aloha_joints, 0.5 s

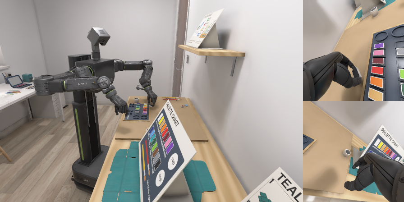R joints 117 86 -115 125 68 -62 44, 461 -340 139, 0 0 -100, 100 2 0, 27, tips 12 12 105, 13 66 106, 5 37 62, -9 34 56, -18 33 50. L joints 93 37 -107 115 51 -58 69, 500 53 56, -1 1 -100, -91 41 1, 15, tips 13 -20 104, 13 -57 105, 5 -37 55, -8 -33 50, -18 -33 45. Torso joints 693. Base. Camera 921 -1113 563, -32 88 -36, 94 35 3
[1.626, 0.648, -1.862, 2.014, 0.891, -1.011, 1.197, 0.18, 0.013, -0.020, 0.104, 0.013, -0.057, 0.105, 0.005, -0.037, 0.055, -0.008, -0.033, 0.050, -0.018, -0.033, 0.045, 2.039, 1.502, -2.006, 2.188, 1.185, -1.082, 0.768, 0.34, 0.012, 0.012, 0.105, 0.013, 0.066, 0.106, 0.005, 0.037, 0.062, -0.009, 0.034, 0.056, -0.018, 0.033, 0.050, 0.693, 0.000, 0.000, 0.000]

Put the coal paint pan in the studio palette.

[1.785, 0.100, -1.987, 1.925, 1.032, -1.402, 2.087, 0.00, 0.014, -0.034, 0.101, 0.015, -0.043, 0.101, 0.005, -0.037, 0.054, -0.008, -0.034, 0.048, -0.017, -0.033, 0.044, 2.041, 1.503, -2.004, 2.190, 1.187, -1.085, 0.767, 0.33, 0.012, 0.012, 0.105, 0.013, 0.066, 0.105, 0.005, 0.037, 0.062, -0.009, 0.034, 0.056, -0.018, 0.033, 0.049, 0.692, 0.000, 0.000, 0.000]
